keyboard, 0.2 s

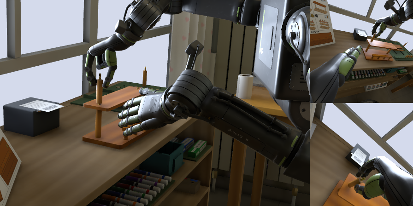R -130 299 1310, -5 100 3, -93 -6 37, 18, tips 15 29 125, 24 62 125, 6 63 126, -10 43 56, -22 41 51. L 50 311 1044, 36 57 74, 92 -7 -39, 30, tips 56 -104 74, 27 -144 97, 4 -154 102, -18 -145 97, -40 -123 85. Base. Camera 469, 2 26 97, 100 -6 0

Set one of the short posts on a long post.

R> f1 w2 q23 l1 z8 thumb 0 1 0 index -1 -1 0 middle 0 -2 0 ring 0 0 4 little 0 0 3 L> x1
